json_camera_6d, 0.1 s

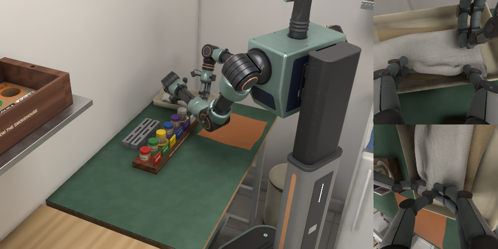R 74 -118 2166, -18 97 14, 33 -7 94, 0, tips 0 -2 144, 12 4 145, -12 4 146. L -7 -100 2163, 26 37 89, 85 35 -39, 111, tips 0 65 145, 12 -63 147, -12 -64 147. Base. Camera 1106, 2 -84 -54
{"right": {"position": [0.074, -0.118, 2.166], "rotation": [-0.925, -0.216, 0.314, 0.335, -0.069, 0.940], "gripper": 0.000, "thumb": [0.000, -0.002, 0.144], "index": [0.012, 0.004, 0.145], "middle": [-0.012, 0.004, 0.146]}, "left": {"position": [-0.007, -0.100, 2.163], "rotation": [0.454, -0.861, 0.228, 0.852, 0.346, -0.392], "gripper": 0.111, "thumb": [0.000, 0.065, 0.145], "index": [0.012, -0.063, 0.147], "middle": [-0.012, -0.064, 0.147]}, "base": [0.000, 0.000, 0.000]}

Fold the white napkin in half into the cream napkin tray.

{"right": {"position": [0.073, -0.115, 2.166], "rotation": [-0.925, -0.217, 0.313, 0.334, -0.068, 0.940], "gripper": 0.000, "thumb": [0.000, 0.005, 0.140], "index": [0.012, -0.002, 0.143], "middle": [-0.012, -0.002, 0.143]}, "left": {"position": [-0.006, -0.099, 2.164], "rotation": [0.455, -0.861, 0.229, 0.852, 0.346, -0.393], "gripper": 0.111, "thumb": [0.000, 0.065, 0.145], "index": [0.012, -0.062, 0.147], "middle": [-0.012, -0.063, 0.147]}, "base": [0.000, 0.000, 0.000]}
